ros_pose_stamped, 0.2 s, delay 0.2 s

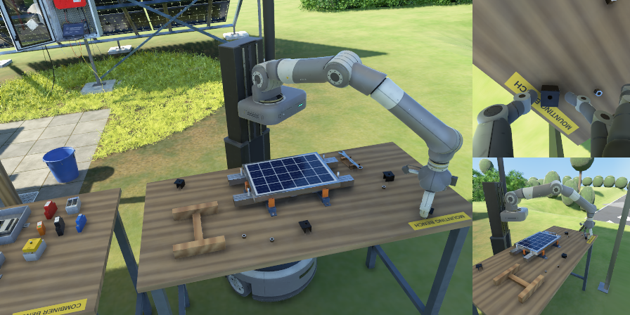R 778 14 39, -1 4 -100, -15 99 4, 52, tips 0 -39 176, 30 124 157, 0 37 178, -30 124 157. Base. Camera 1006 -1094 869, -64 58 -51, 71 70 -9
pose: {position: {x: 0.7780, y: 0.0136, z: 0.0393}, orientation: {x: 0.075, y: -0.997, z: -0.019, w: 0.002}}
gripper: {position: 0.0520}
thumb: {thumb_x: 0.0000, thumb_y: -0.0386, thumb_z: 0.1758}
index: {index_x: 0.0303, index_y: 0.1243, index_z: 0.1573}
middle: {middle_x: 0.0000, middle_y: 0.0366, middle_z: 0.1781}
ring: {ring_x: -0.0303, ring_y: 0.1243, ring_z: 0.1572}
base: {forward: 0.0000, left: 0.0000, turn_left: 0.000}

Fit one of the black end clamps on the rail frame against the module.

pose: {position: {x: 0.7782, y: 0.0136, z: 0.0382}, orientation: {x: 0.075, y: -0.997, z: -0.018, w: 0.001}}
gripper: {position: 0.0331}
thumb: {thumb_x: 0.0000, thumb_y: -0.0306, thumb_z: 0.1753}
index: {index_x: 0.0303, index_y: 0.1241, index_z: 0.1574}
middle: {middle_x: 0.0000, middle_y: 0.0270, middle_z: 0.1771}
ring: {ring_x: -0.0303, ring_y: 0.1238, ring_z: 0.1577}
base: {forward: -0.0003, left: 0.0000, turn_left: 0.000}
